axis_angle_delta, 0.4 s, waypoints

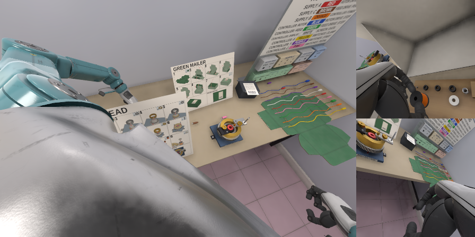R 340 -329 162, 0 0 -100, 98 20 0, 16, tips 16 25 107, 17 69 107, 6 43 74. L 249 507 88, 0 1 -100, -9 100 1, 13, tips 17 -27 107, 17 -66 108, 6 -44 66. Base. Head 39 58. Camera 86 43 673, 41 33 -85, 63 -78 0

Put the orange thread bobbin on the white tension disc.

right position: 0.0 0.0 0.0; gripper: 1.6; index: 0.1 -0.1 0.0; middle: 0.0 0.0 0.0
left position: 11.3 -10.4 5.4; rotation: -0.01 0.01 1.00 9.9; gripper: 1.0; thumb: 0.0 -0.1 -0.1; index: 0.0 0.3 -0.1; middle: 0.0 0.0 0.0
base: 0.0 0.0 0.0
